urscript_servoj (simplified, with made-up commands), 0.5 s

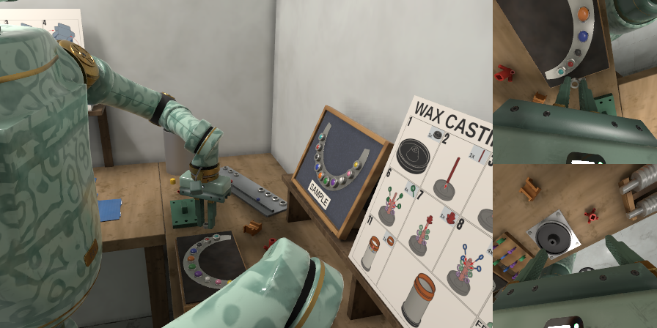R joints 61 59 -58 103 112 -116 81, 456 -342 962, 0 0 -100, -8 -100 0, 110. L joints 47 55 -65 128 97 -114 -7, 335 227 893, -1 0 -100, -93 36 1, 17. Torso joints 366. Base. Camera 417 -594 1394, 2 92 -39, 100 -1 1
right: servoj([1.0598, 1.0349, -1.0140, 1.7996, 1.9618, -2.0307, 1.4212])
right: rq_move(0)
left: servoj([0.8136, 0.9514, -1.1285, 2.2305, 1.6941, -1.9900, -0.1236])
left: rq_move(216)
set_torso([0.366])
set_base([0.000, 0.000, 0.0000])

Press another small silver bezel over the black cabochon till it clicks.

right: servoj([1.0591, 1.0354, -1.0134, 1.8000, 1.9617, -2.0296, 1.4203])
left: servoj([0.8376, 0.8108, -1.2148, 2.2324, 1.6639, -2.0511, 0.0327])
left: rq_move(255)
set_base([0.000, 0.000, -0.0003])
